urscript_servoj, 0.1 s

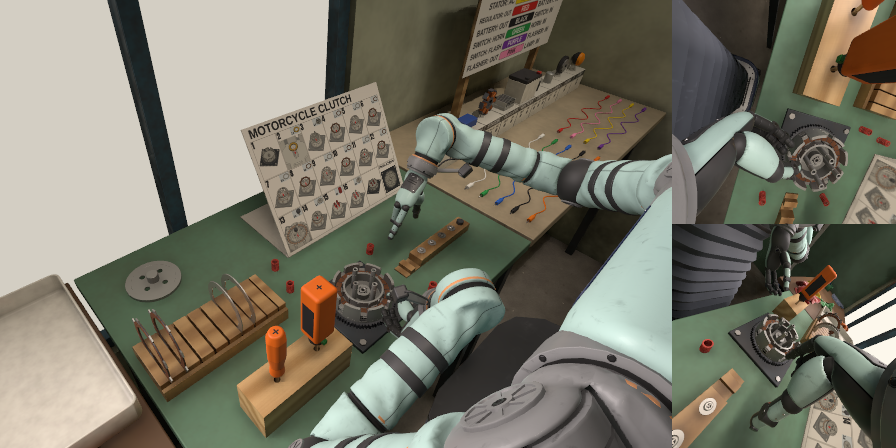R joints 37 45 -27 91 -123 101 86, 453 -205 116, 0 0 -100, -9 100 0, 58, tips 13 -9 104, 13 87 105, 5 36 63. L joints 34 16 -69 126 53 -135 -73, 330 -15 116, 87 -34 -35, 28 -25 93, 18, tips 13 -24 105, 20 -54 105, 5 -55 105. Torso joints 301. Base. Camera 77 412 709, 52 -56 -65, -70 -72 6
servoj([0.6472, 0.7910, -0.4668, 1.5887, -2.1521, 1.7663, 1.4937]) # right
rq_move(71) # right
set_thumb([0.013, -0.009, 0.104]) # right
set_index([0.013, 0.087, 0.105]) # right
set_middle([0.005, 0.036, 0.063]) # right
servoj([0.5861, 0.2759, -1.2008, 2.2053, 0.9266, -2.3628, -1.2817]) # left
rq_move(197) # left
set_thumb([0.013, -0.024, 0.105]) # left
set_index([0.020, -0.054, 0.105]) # left
set_middle([0.005, -0.055, 0.105]) # left
set_torso([0.301])
set_base([0.000, 0.000, 0.0000])

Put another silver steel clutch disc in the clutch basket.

servoj([0.6462, 0.7915, -0.4662, 1.5913, -2.1524, 1.7661, 1.4949]) # right
rq_move(72) # right
set_middle([0.005, 0.036, 0.062]) # right
servoj([0.5829, 0.2704, -1.1972, 2.2043, 0.9293, -2.3746, -1.2765]) # left
rq_move(199) # left
set_thumb([0.013, -0.024, 0.104]) # left
set_middle([0.005, -0.054, 0.106]) # left
